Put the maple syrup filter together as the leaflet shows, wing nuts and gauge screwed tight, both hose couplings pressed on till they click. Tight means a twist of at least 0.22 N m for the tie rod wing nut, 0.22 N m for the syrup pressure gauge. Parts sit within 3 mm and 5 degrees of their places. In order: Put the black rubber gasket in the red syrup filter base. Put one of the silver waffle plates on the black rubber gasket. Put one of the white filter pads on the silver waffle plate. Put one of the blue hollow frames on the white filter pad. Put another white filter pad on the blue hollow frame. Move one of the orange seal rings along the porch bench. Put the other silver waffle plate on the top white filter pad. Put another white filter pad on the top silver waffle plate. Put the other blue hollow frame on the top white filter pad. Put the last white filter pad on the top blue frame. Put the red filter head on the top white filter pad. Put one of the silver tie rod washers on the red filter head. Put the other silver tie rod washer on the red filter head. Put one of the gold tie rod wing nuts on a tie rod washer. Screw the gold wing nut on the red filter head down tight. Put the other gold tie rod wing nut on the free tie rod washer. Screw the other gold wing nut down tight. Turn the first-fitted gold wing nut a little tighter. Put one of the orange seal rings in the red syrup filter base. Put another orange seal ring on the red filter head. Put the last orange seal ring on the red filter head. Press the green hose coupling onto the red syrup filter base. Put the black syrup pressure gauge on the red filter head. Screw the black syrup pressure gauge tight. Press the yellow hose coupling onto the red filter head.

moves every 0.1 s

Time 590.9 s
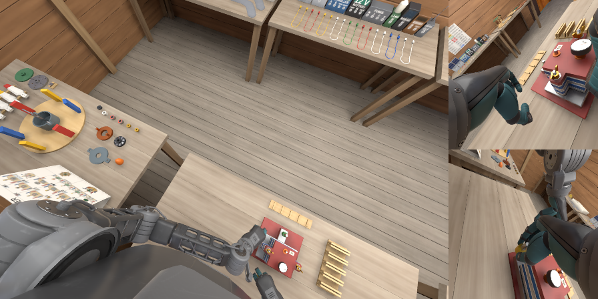C571 R543705179500600500455500589015t515531624i524562626m506560625r490543556e616590147 L540710219500600500416500446018t517476607i517430608m506457574r490460566e434646238

R554499537501495500500 L500500502
R553500537500496500500
R552500536500496500500
R549499534500495500500
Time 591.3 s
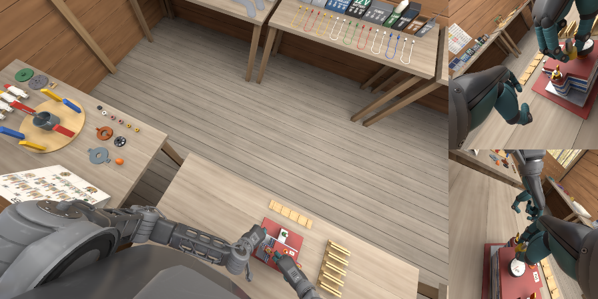C571 R568704196499600500448500586015t518532624i524563626m506560625r490543556e620580150 L540710220500600500416500446018t517476607i517430608m506457574r490460566e434646238

R540500526500496499500t498513496m499494498
R526500517
R513500508
R506500504
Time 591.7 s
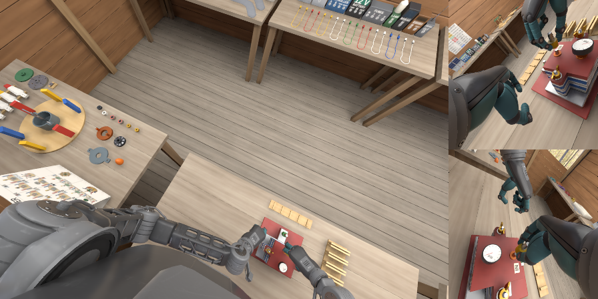C571 R578704203500600500446500584015t515532624i524562626m505561625r490543556e621578151 L540710220500600500416500446018t517476607i517430608m506457574r490460566e434646238

R501500501
R500500501500499500500
hold
R500500500
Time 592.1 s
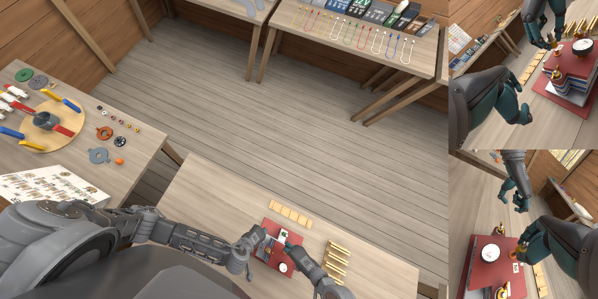C571 R578704203500600500445500584015t515532624i524562626m505561625r490543556e621578152 L540710220500600500416500446018t517476607i517430608m506457574r490460566e434646238

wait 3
R500501499
R500503498
R500504498
R500505498
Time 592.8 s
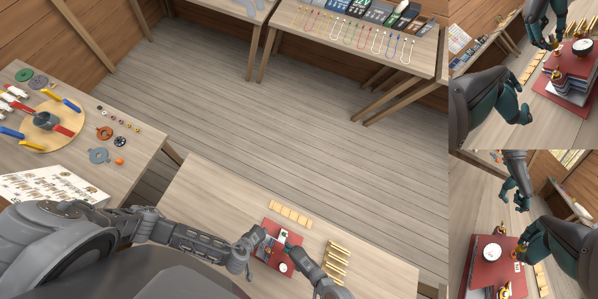C571 R578705202500600500445500584015t515532624i524562626m505561625r490543556e621578152 L540710220500600500416500446018t517476607i517430608m506457574r490460566e434646238

R500505498
R499504498
R500504498
R500505499
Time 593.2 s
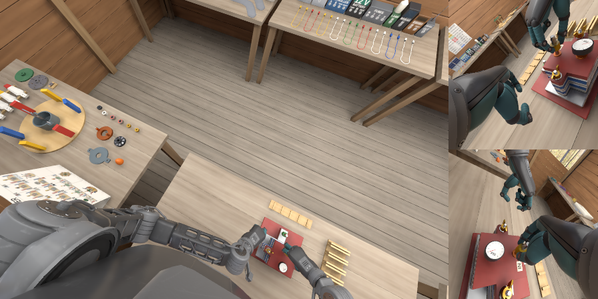C571 R578707201500600500445500584015t515532624i524562626m505561625r490543556e621580152 L540710220500600500416500446018t517476607i517430608m506457574r490460566e434646238

R500506500
R500505500
R500505500
R500505500
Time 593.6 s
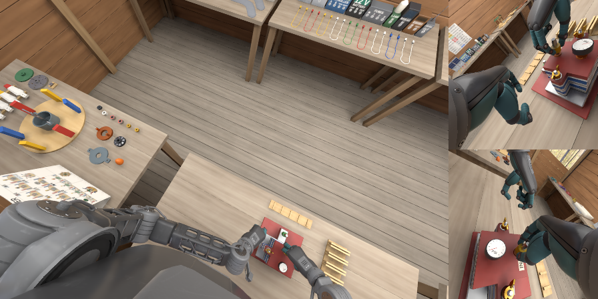C571 R578709202500600500445500584015t515532624i524562625m505561625r490543556e621582152 L540710220500600500416500446018t517476607i517430608m506457574r490460566e434646238

R500505499
R500500500
hold
hold
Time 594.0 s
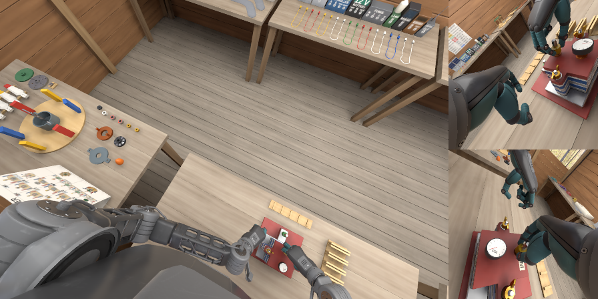C571 R578710202500600500445500584015t515532624i524562625m505561625r490543556e621582152 L540710220500600500416500446018t517476607i517430608m506457574r490460566e434646238

hold
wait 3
R499502499
R499505499t502521493i498487496m500490496r500500501
R500508499t503529488i497483494m500487494
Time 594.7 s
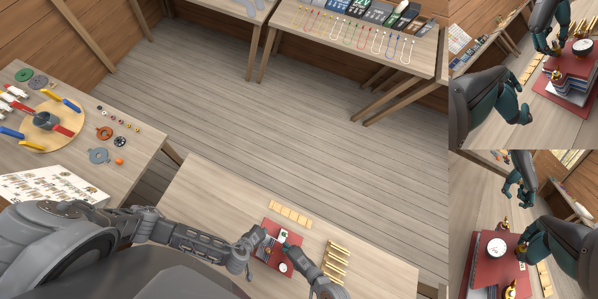C571 R578711202500600500445500584014t514532624i524561625m505560625r490543556e621583152 L540710220500600500416500446018t517476607i517430608m506457574r490460566e434646238

R500509499m500486494
R499508499t504530488
Rr500500499
hold
hold
